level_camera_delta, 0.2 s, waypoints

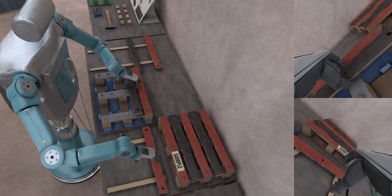R 50 1098 489, 0 100 0, 99 0 14, 82, tips 15 -2 125, 21 95 126, 4 95 126. L -40 1119 978, -1 100 0, -97 -1 -24, 40, tips 15 -17 124, 21 -72 125, 4 -72 126. Base. Camera 1245, 4 78 63, 100 -5 0

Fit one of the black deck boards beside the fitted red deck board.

R500500500500500500501t500500500i500500500m500500500 L500508500500500499485t500483497i500511498m500508498 B500500500
